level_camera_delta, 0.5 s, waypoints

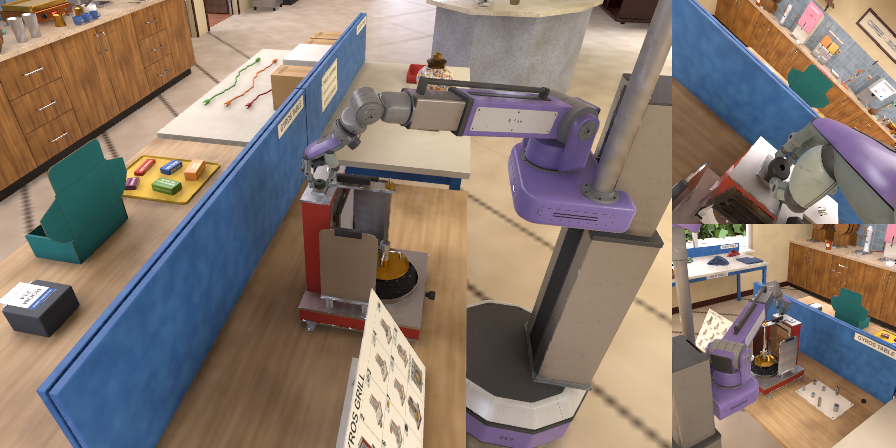R -45 604 1010, 0 100 -1, -99 1 17, 22, tips 14 28 122, 24 66 123, 6 65 123, -8 29 71, -17 30 62. Base. Camera 1021, 0 59 81, 100 1 0

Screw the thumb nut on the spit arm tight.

R500499499501624500485t504521493i498491498m500489496r500499495l500501496 B500500500
